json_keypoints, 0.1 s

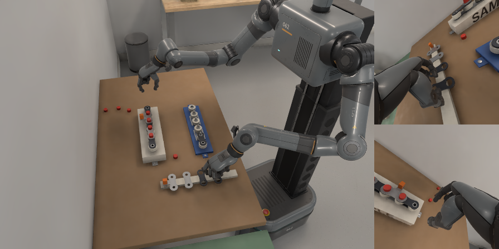R 620 -361 152, -1 -2 -100, 94 -35 0, 27, tips 17 16 123, 26 76 125, 6 44 75, -13 40 67. L 530 143 29, 0 0 -100, -100 10 0, 17, tips 18 -23 108, 26 -69 109, 6 -44 75, -13 -40 67. Base. Camera 942 764 1012, -30 -66 -69, -90 43 -2
{"right": {"points": [621.1, -359.6, 271.5, 598.1, -353.2, 151.6, 641.9, -369.8, 151.4], "thumb": [17.1, 16.4, 123.4], "index": [26.2, 75.8, 124.8], "middle": [5.6, 43.6, 74.7], "ring": [-13.1, 40.2, 66.6]}, "left": {"points": [529.9, 142.7, 149.3, 511.7, 144.9, 29.3, 548.8, 141.4, 29.4], "thumb": [17.5, -22.9, 107.8], "index": [26.0, -69.4, 109.5], "middle": [5.6, -43.9, 74.6], "ring": [-13.1, -40.1, 66.6]}, "base": [0.0, 0.0, 0.000]}

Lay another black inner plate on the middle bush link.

{"right": {"points": [621.1, -359.4, 271.2, 598.3, -353.2, 151.2, 642.0, -369.8, 151.2], "thumb": [17.2, 16.5, 123.3], "index": [25.8, 76.6, 124.8], "middle": [5.6, 43.7, 74.6], "ring": [-13.3, 40.1, 66.0]}, "left": {"points": [528.9, 142.8, 138.5, 510.7, 145.0, 18.5, 547.8, 141.4, 18.6], "thumb": [17.6, -23.0, 107.8], "index": [25.4, -68.7, 109.4], "middle": [5.6, -43.3, 74.5], "ring": [-13.2, -40.2, 66.2]}, "base": [-0.1, 0.0, 0.000]}
